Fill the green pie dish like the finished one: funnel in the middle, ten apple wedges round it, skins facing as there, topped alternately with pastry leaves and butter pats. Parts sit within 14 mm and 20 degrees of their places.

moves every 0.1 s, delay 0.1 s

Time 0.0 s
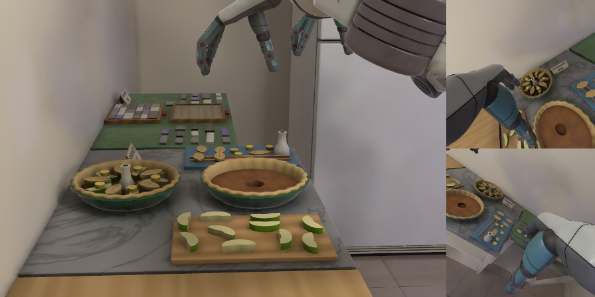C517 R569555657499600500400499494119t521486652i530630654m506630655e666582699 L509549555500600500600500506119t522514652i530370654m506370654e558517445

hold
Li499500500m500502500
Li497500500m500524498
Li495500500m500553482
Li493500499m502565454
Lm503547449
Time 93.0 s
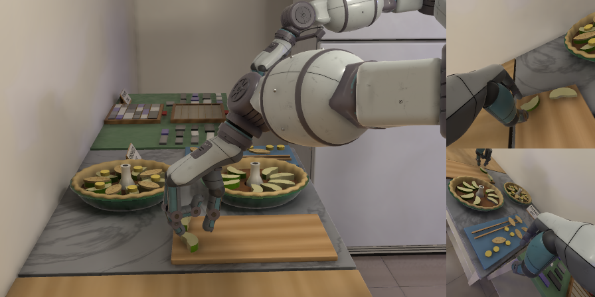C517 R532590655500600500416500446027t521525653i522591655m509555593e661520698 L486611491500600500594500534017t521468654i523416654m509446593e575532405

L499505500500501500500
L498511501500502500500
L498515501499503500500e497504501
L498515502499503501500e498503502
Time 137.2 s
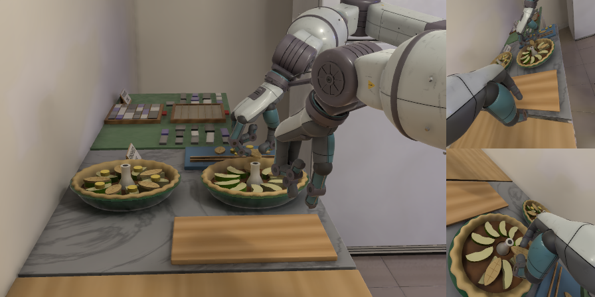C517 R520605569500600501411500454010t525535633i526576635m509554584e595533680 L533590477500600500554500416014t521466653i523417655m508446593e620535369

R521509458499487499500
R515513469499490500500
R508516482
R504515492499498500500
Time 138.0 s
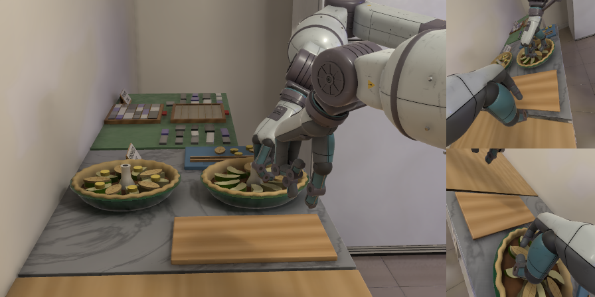C517 R528612552500600500421500439010t525535633i526576635m509554584e586534674 L533590477500600500554500416014t521466653i523417655m508446593e620535369

R500507501
R500514501500501501500e498505499
R500515501e498504499
R500510500
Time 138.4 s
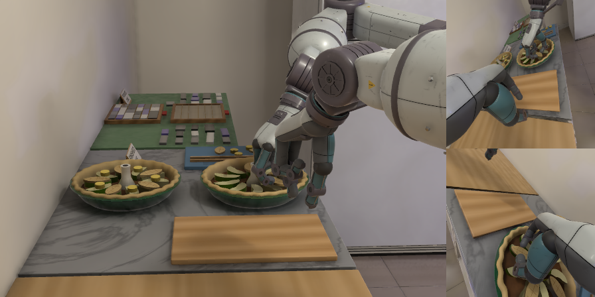C517 R528615552500600500420500440010t525535633i526576635m509554584e586535674 L533590477500600500554500416014t521466653i523417655m508446593e620535369

hold
hold
hold
Rm500500499
Rt500501500i500499500
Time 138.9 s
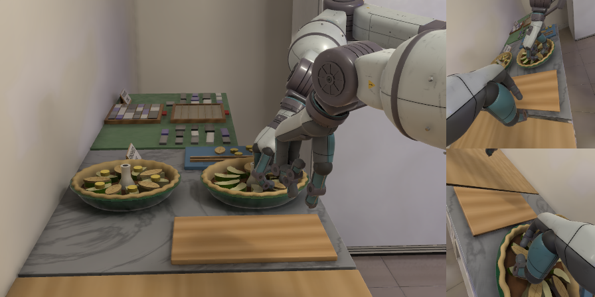C517 R528617552500600500420500440010t524535633i526576635m509554584e586535674 L533590477500600500554500416014t521466653i523417655m508446593e620535369

Rt500499500i500501500m500500501
Rm500500501
R499500500t500498500i500502500
Rt500498500
Rt500497500i500503500
Rt500494500i499508500m500500502
Ri499508500m500500505
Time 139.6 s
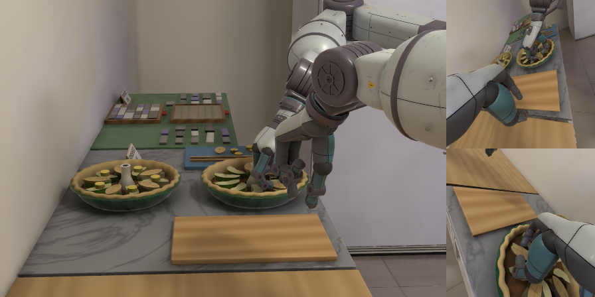C517 R528617552500600500420500440015t525532633i526579635m509554584e586535674 L533590477500600500554500416014t521466653i523417655m508446593e620535369

R500499500t500498500m500500506
R500495500t500501500m500500505
R500490501m500500504
R500485505500498500500
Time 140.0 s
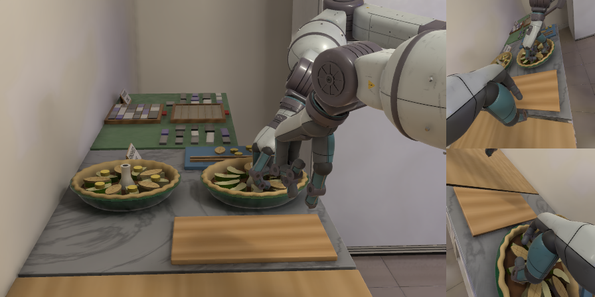C517 R528615552500600500420500440021t524529633i525586635m509554591e586535674 L533590477500600500554500416014t521466653i523417655m508446593e620535369

R500483511500497500500
R498483522500494500500
R498484533500491500500e531498522
R496486547500487500500e541503528
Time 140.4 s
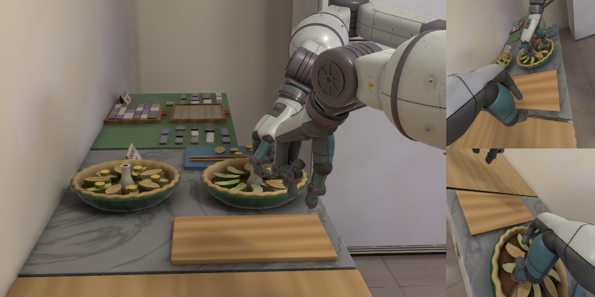C517 R527609558499600500424499435021t524529633i525586635m509554593e594534680 L533590477500600500554500416014t521466653i523417655m508446593e620535369

R496489556500485499500e545510529
R496495562500484499500e546516528
R495499563500483499500
R495503563500483499500
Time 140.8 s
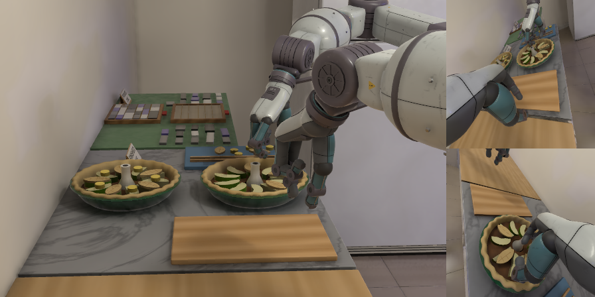C517 R526605580499600500439499421021t524529633i525586635m509554593e613539691 L533590477500600500554501416014t521466653i523417655m508446593e620535369

R495508563500483499500
R495510563501483499500e524513510
R495512564501482499500e519509508
R496512562501483499500e513507505
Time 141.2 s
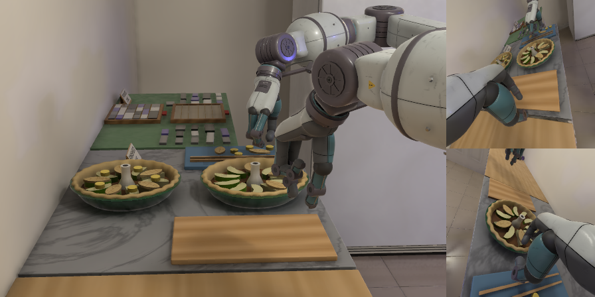C517 R525607602499600499456499410021t524529633i525586635m509554593e622545696 L533590477500600500554500416014t521466653i523417655m508446593e620535369

R496513560501484499500e509507503
R496512552501486499500e503504501
R496512542501488499500
R497510529501492499500
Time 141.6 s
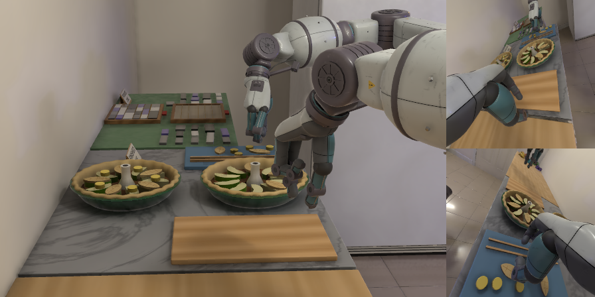C517 R524612626499600499477499403021t524529633i525586635m509554593e627547697 L533590477500600500554500416014t521466653i523417655m508446593e620535369

R499508518501495499500
R500505508
hold
hold
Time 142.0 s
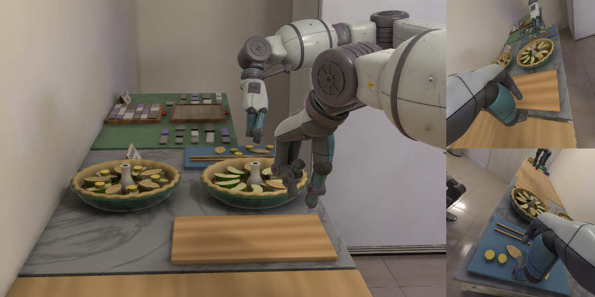C517 R523615635499600499486499401021t524529633i525586635m509554593e627548697 L533590477500600500554500416014t521466653i523417655m508446593e620535369

hold
R501506499
R502511498
R503515497501499500500
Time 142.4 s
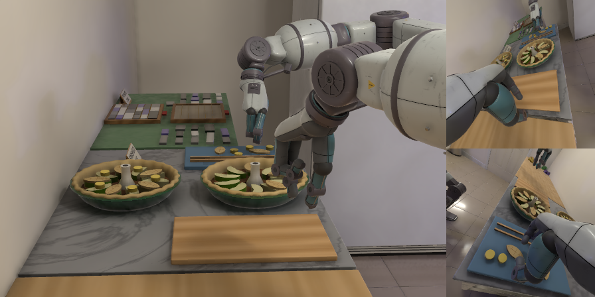C517 R523617634500600500486500401021t524529633i525586635m509554593e626548697 L533590477500600500554500416014t521466653i523417655m508446593e620535369

R503515497
R502514498
R501510499
R500505500
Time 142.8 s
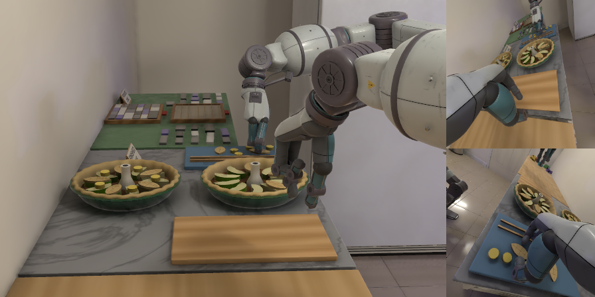C517 R524622634500600501486501401021t524529633i525586635m509554593e626549697 L533590477500600500554500416014t521466653i523417655m508446593e620535369

hold
hold
Rt500502500i500498500
R500500501t500505500i501495500
hold
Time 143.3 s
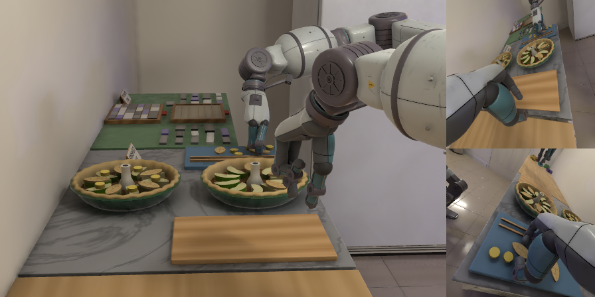C517 R524623633500600501486501401019t524530633i525586635m509554593e626549697 L533590477500600500554500416014t521466653i523417655m508446593e620535369

Ri501495500
Rt500502500i500495500
Ri500495500
Rt500498500i500499500
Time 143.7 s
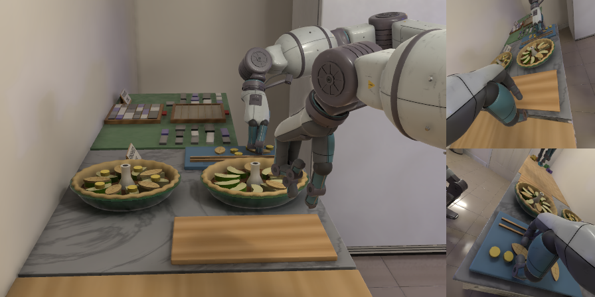C517 R524623634500600501486501401012t524534633i526579636m509554593e626549697 L533590477500600500554500416014t521466653i523417655m508446593e620535369

Rt500501499i500499499m500500498
Rm500499496
Rt500503499i500497499
R500497500m500500496
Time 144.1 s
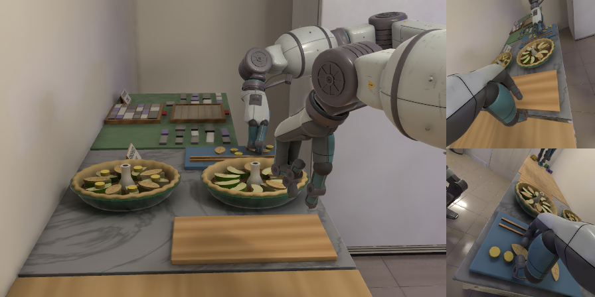C517 R524623634500600501486501401012t524534633i526578635m509554590e626549697 L533590477500600500554500416014t521466653i523417655m508446593e620535369

R500493500m500500496
R499490496t500502499i501497499m500500496
R497488490500501500500m500501497
R492487479500502500500e488492496
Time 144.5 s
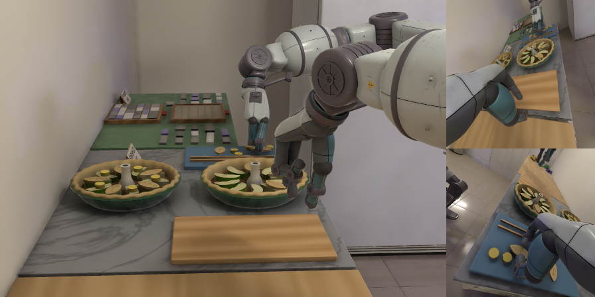C517 R524620633500600501486501401010t524535633i527577635m509554585e626549697 L533590477500600500554500416014t521466653i523417655m508446593e620535369

R488486469500502500500t500501500m500501500e481491494
R484486457500503500500m500500501e473489491
R483488450500504499500e469490487
R480488444499504500500e464487483
